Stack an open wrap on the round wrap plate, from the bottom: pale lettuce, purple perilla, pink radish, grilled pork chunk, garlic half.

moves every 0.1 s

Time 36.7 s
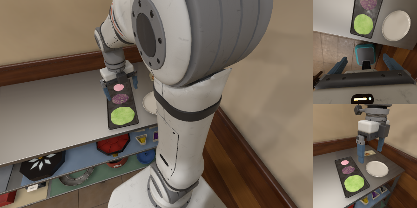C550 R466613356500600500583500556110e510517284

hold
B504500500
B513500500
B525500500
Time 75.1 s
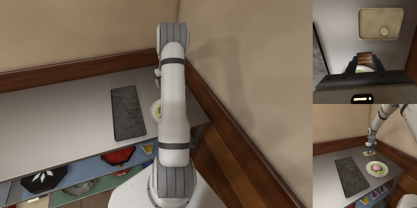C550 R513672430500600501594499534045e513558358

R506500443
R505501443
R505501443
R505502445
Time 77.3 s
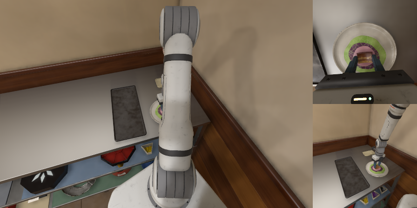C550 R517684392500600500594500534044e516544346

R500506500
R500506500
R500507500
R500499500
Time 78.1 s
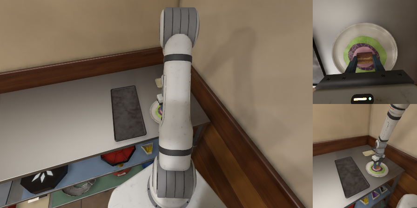C550 R517685392500600500594500534045e516545347

hold
R500500500500500500516
hold
hold
R500499500
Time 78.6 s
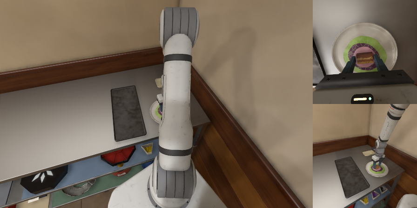C550 R517685392500600500594500534060e516545347

R500490500
R500481500
R500484500
R500493499
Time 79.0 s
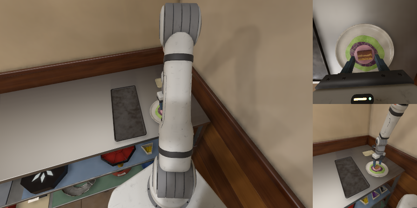C550 R517679392500600500594500534061e515542344

hold
hold
R500491504500500500471
R501483510
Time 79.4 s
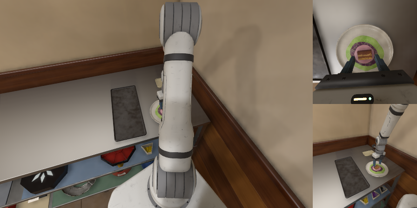C550 R517677392500600500594500534058e515541343

R503481524500498500500
R505486537500496500500
R507492550500494500500
R507497556500493500500
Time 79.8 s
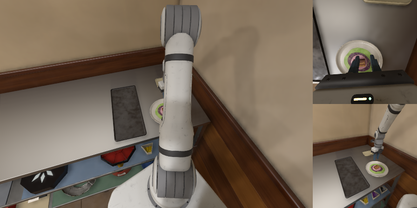C550 R519672408500600500592500540032e516543345

R507499558500493500500
R507501559500493500500
R507501559500493500500
R508501558501493500500
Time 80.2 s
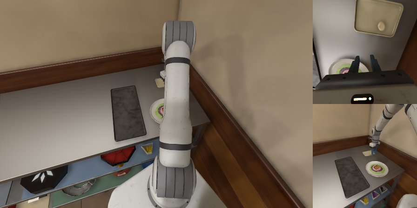C550 R521672432500600499587500549032e518556357

R508503558501494500500
R507507556501494500500
R506515547500493501500
R505522536501493501500
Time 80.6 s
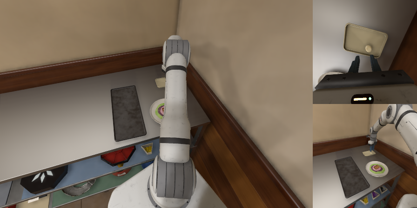C550 R524676453500600499582501557032e519576368

R503524521501494500500
R501521509501495500500
R499514502501496500500
R500508500
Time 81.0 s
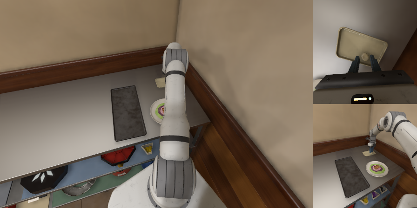C550 R524684457500600500578501563032e520587373

R500504500
hold
hold
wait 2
R500501500
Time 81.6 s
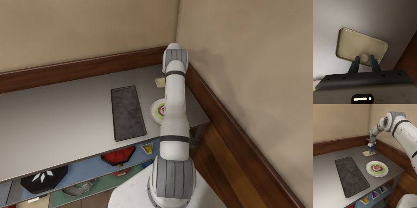C550 R524685457500600500578500563032e520587373

R500503500
R500505500
R500505500
R500505500
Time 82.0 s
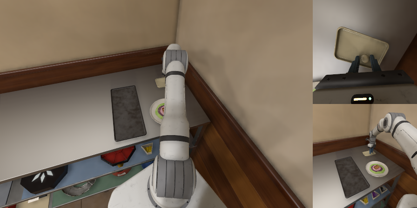C550 R524686457500600500578500563032e520588373

R500504500
R500504500
R500504500
R500505500
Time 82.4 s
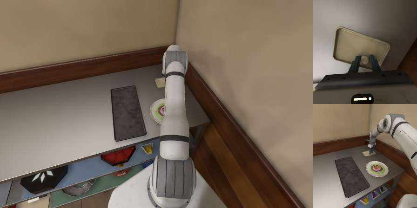C550 R524688457500600500578500563031e520589374

R500500500
hold
hold
hold
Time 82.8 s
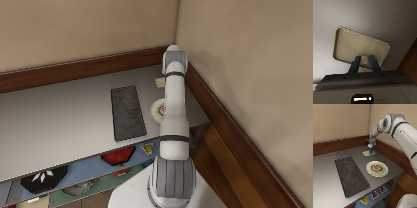C550 R524688457500600500578500563032e520589374

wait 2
R500499500500500500497
hold
R500499500500500500497
hold
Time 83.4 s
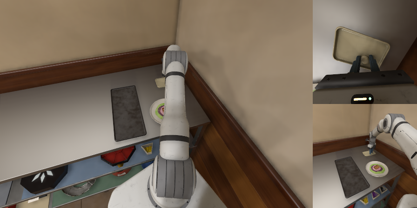C550 R524688457500600500578500563026e520589373

R500500500500500500497
hold
R500500499500500500497
hold
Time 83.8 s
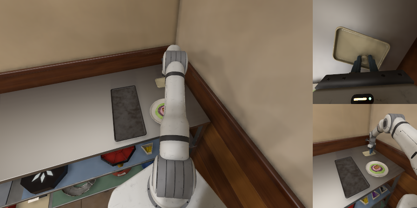C550 R524688457500600500578500563021e520589373

hold
R500490500
R500480499
R500469494
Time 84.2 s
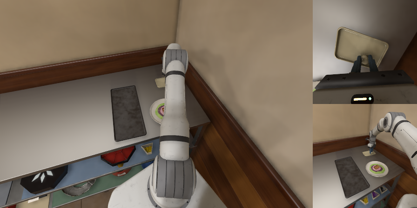C550 R524684457500600500578500563021e520586372

R499466485
R496469472
R494477459
R493488450
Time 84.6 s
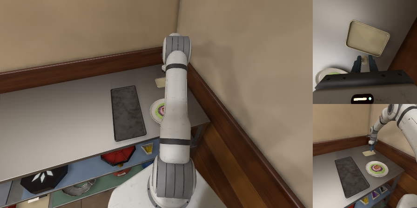C550 R523672447500600500578500563021e519569365

R494495448
R494500447
R493500447
R493501446
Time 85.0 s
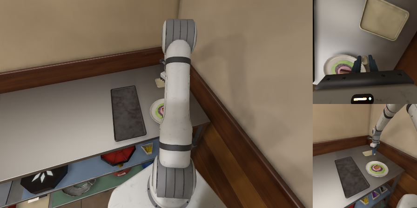C550 R520672425500600501578500563021e518553354

R493500447
R493501447
R493502449499500500497
R494507454499500500496
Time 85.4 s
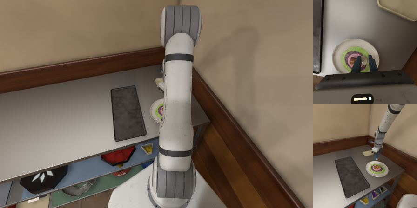C550 R518672404500600500578500563021e516542344

R495511462499500500509
R497515476499500500497
R499516487
R500513495
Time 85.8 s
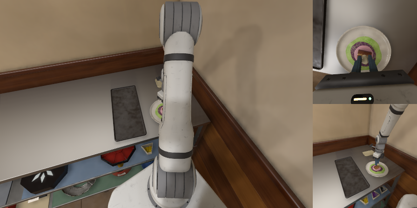C550 R516678393500600500578500563018e516541343

R500508499
hold
hold
R500500500500500500496
R500500500500500500509
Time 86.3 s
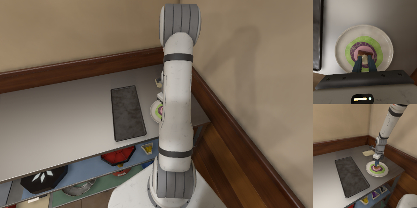C550 R516680392500600499578500563017e516542344

R500500500500500500497
R500501500
R500503499
R500505499501500500500
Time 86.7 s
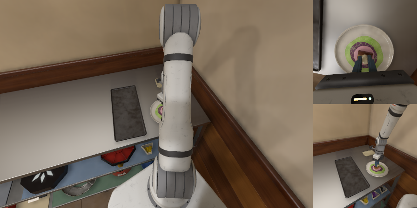C550 R516680392500600499578500563017e516542344

R501505500
R501505500
R500505500500500500496
R500505500500500500509
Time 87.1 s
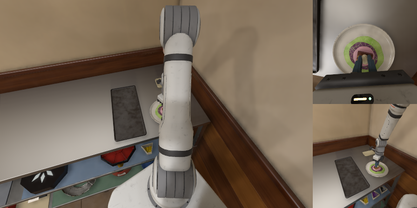C550 R516683392500600500578500563016e516544346

R500504500500500500497
R500504500500500500496
R500499500500500500497
hold
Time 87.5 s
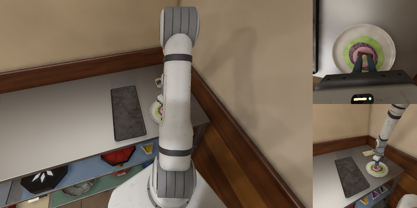C550 R516683392500600500578500563016e516544346

hold
hold
R500500500500500500496
R500500500500500500509
R500500500500500500538
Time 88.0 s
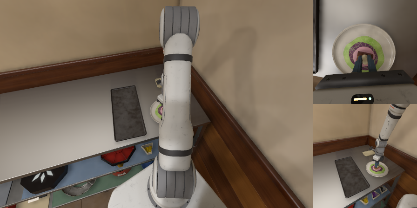C550 R516683392500600500578500563016e516544346

hold
hold
hold
R500497500
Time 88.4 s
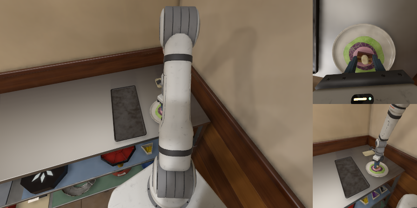C550 R516683392500600500578500563051e516544346

R500488500
R500478500
R500468499
R500461497
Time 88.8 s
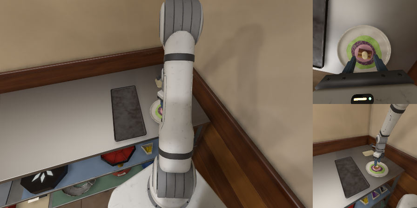C550 R516673392500600500578500563055e515539341

R499455493
R499453486
R499455479
R500460474
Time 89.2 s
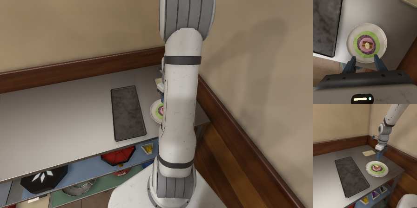C550 R516655386500600501578500563055e515529325

R499467473
R499474475
R499481481
R500487487
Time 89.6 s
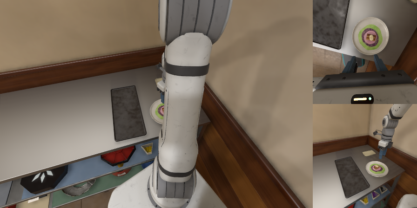C550 R516645377500600501578500563055e515522310

R500492492
R500495496
hold
hold
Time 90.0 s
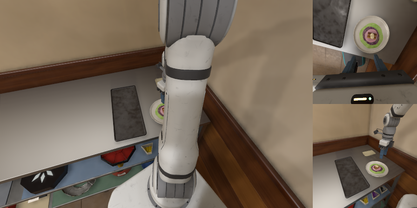C550 R516643375500600500578500563055e514521307

hold
hold
hold
hold
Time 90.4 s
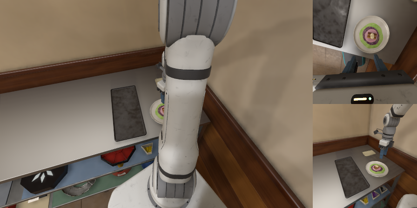C550 R516643375500600500578500563055e514521307

hold
hold
hold
hold
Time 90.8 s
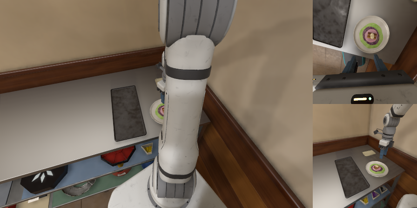C550 R516643375500600500578500563055e515521307

done
